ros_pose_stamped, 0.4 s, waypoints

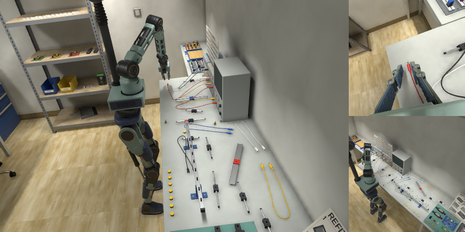R 255 556 80, 4 49 -87, 100 -9 0, 26. Base. Camera 274 -1473 994, 0 84 -55, 99 -7 -10
pose: {position: {x: 0.2550, y: 0.5557, z: 0.0800}, orientation: {x: -0.713, y: -0.652, z: -0.189, w: 0.174}}
gripper: {position: 0.0265}
base: {forward: 0.0000, left: 0.0000, turn_left: 0.000}

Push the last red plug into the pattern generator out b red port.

pose: {position: {x: 0.2557, y: 0.5548, z: 0.0769}, orientation: {x: -0.711, y: -0.654, z: -0.188, w: 0.177}}
